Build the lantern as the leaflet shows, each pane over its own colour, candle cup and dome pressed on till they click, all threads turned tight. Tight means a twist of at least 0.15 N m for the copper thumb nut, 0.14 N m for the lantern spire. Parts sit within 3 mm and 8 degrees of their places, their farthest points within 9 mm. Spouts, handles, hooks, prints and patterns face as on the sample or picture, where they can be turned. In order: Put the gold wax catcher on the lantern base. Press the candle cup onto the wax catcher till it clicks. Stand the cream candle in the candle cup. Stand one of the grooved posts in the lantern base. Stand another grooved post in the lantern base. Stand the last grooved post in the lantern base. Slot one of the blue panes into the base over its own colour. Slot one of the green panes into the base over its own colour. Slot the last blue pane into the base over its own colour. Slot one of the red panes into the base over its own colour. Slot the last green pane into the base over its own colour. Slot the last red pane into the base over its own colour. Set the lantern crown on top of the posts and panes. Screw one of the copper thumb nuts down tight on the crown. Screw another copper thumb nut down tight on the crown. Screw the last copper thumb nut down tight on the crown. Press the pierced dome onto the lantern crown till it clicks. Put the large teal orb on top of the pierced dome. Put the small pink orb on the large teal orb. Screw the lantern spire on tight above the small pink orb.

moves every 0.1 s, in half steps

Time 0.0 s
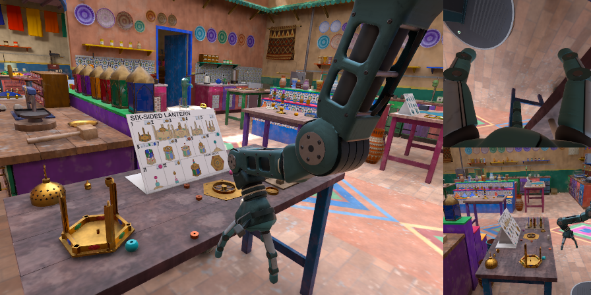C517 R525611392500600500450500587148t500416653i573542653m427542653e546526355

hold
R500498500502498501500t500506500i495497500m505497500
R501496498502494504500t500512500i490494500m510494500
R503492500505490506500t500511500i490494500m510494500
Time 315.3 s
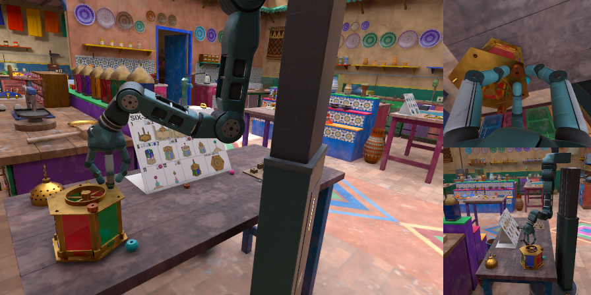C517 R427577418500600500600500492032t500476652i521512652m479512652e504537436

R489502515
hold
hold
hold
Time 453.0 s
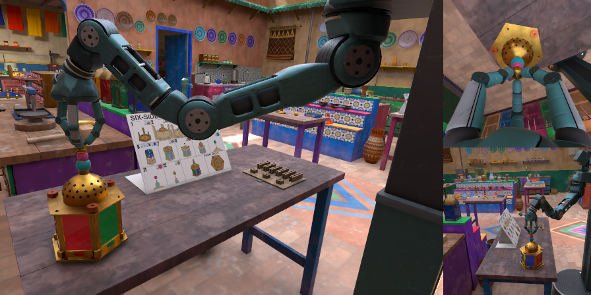C517 R418544403500600500596500472017t500484652i514508652m485508653e488526399

R500512500499598499500m501500499
R499512499501620499500
R499508499501618499500
R499506499501600499500
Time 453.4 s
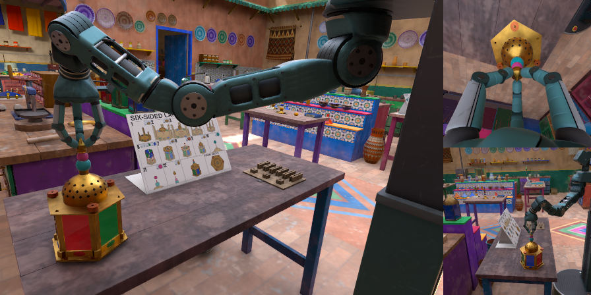C517 R418544402499600499543500410016t500483652i514508652m486508652e485517394

R499502501501582499500
R499498499501572499500
R499496499500538500500m501500500
R500492500500482500500i499499500
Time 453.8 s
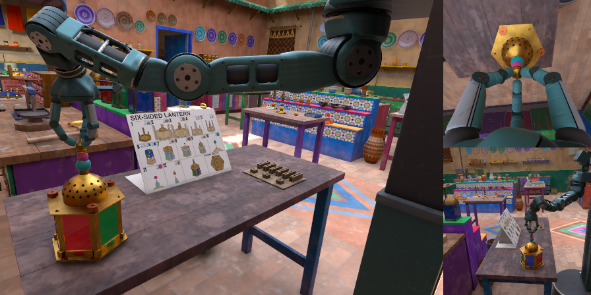C517 R418544402500600500509500400016t500484652i514508652m486508652e482504392

R501492501500440500500
R501490501500418500500i500500501
R501494501500400500500
R500500500500386500500
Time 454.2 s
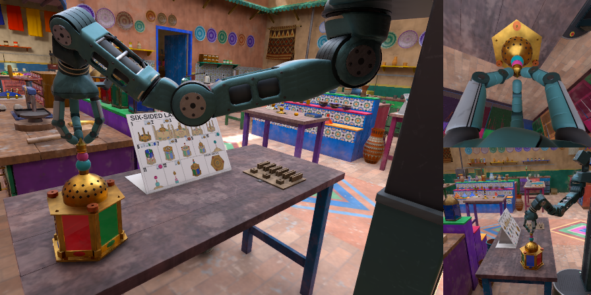C517 R418542402500600500567500426016t500484652i514508653m486508652e485517394

R501510501500380500500
R500514503501416501500
R500516503500506500500
R501514499499584499500i500500499
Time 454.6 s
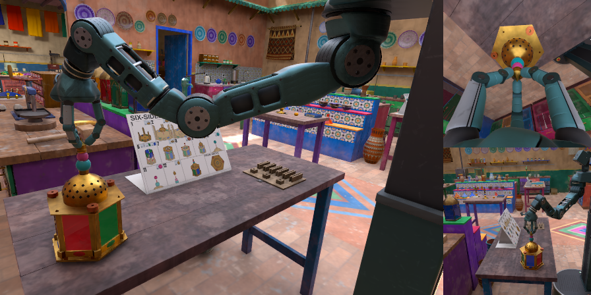C517 R418544403500600499585500448015t500484652i514508653m486508652e488524397

R500512497500618500500m500500501
R499508499501616499500
R499506499501596499500
R499502501501580499500m498501501
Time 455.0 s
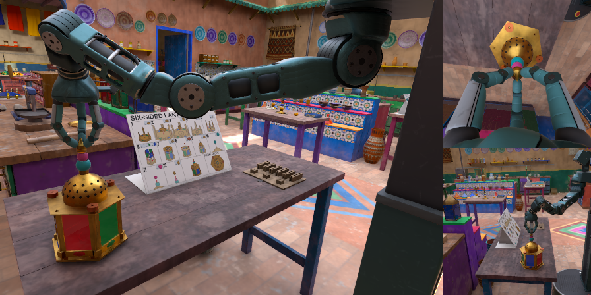C517 R418544402499600499527499404016t500483653i514508652m487507652e484513393

R500498500501570499500
R500496500501524499500
R500492500503468500500i500500501m498501502
R500490500500434500500m500500501
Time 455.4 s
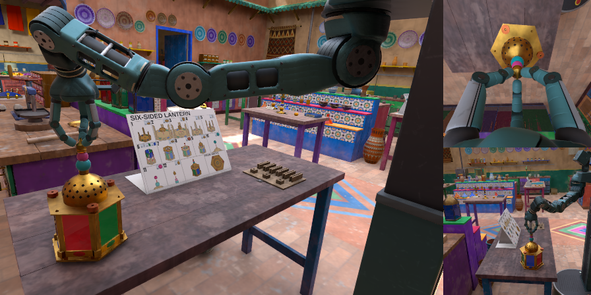C517 R418543402500600500524500403017t500484652i515508653m485509653e483508392

R501490501500414500500m501500500
R503496503500396500500
R501504501500384500500i499500499
R500510503500380500500
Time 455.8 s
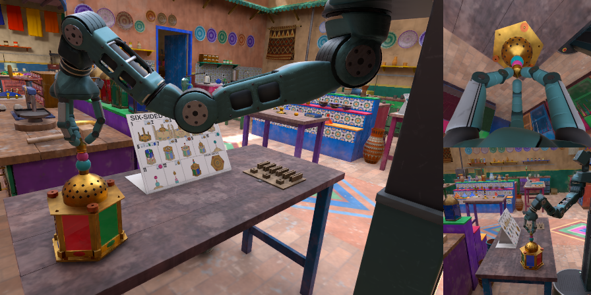C517 R418543402500600500585500447016t500484652i514508653m486508653e486521396

R500514503501440501500
R501516501500536500500
R501512499499600499500
R500512497499620499500
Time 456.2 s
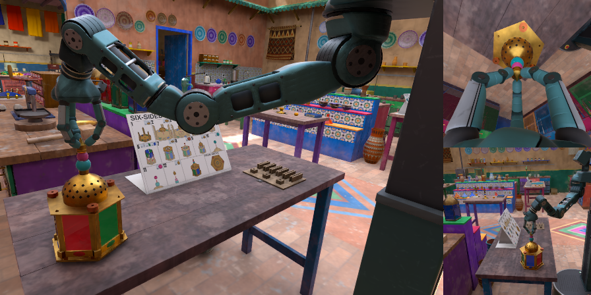C517 R418544402500600499568499426016t500483653i514508652m486508652e487522395

R499508499501610499500i501500501
R500504500501590499500
R500500500501576499500
R500498500501560499500
